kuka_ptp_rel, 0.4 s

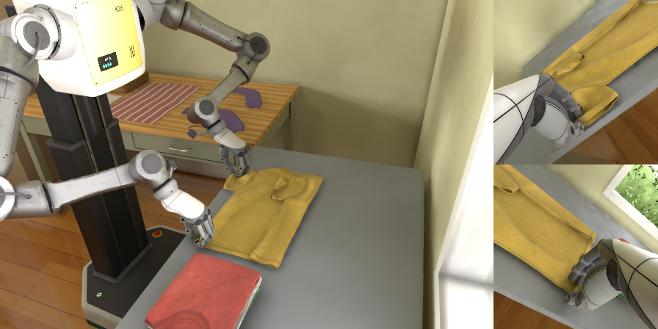R joints 13 49 -58 120 0 -69 73, 489 -224 17, 0 0 -100, 100 0 0, 17, tips 16 34 134, 25 67 135, 7 67 135, -11 66 131. L joints 51 41 -108 123 1 -84 118, 439 92 16, 0 0 -100, -100 0 0, 4, tips 18 -44 131, 24 -62 133, 6 -66 134, -11 -65 132. Torso joints 801. Base. Camera 964 -834 700, -39 76 -53, 90 43 -5

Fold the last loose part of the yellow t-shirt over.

R: PTP_REL {A1 0.33, A2 -0.11, A3 0.12, A4 -0.58, A5 0.37, A6 0.33, A7 -0.19}
R: GRIP(0.0)
R: SET_thumb({thumb_x 0.7, thumb_y 13.3, thumb_z -4.3})
R: SET_index({index_x -1.0, index_y -6.6, index_z -2.1})
R: SET_middle({middle_x 0.0, middle_y -1.9, middle_z -0.8})
R: SET_ring({ring_x 0.0, ring_y -2.6, ring_z 0.0})
L: PTP_REL {A1 0.10, A2 -0.04, A3 0.25, A4 -0.50, A5 0.27, A6 0.49, A7 -0.20}
L: GRIP(0.1)
L: SET_thumb({thumb_x 0.6, thumb_y -3.3, thumb_z 0.1})
L: SET_index({index_x 0.1, index_y 2.9, index_z 0.1})
L: SET_middle({middle_x 0.0, middle_y 2.6, middle_z -0.5})
L: SET_ring({ring_x 0.0, ring_y 3.2, ring_z 0.0})
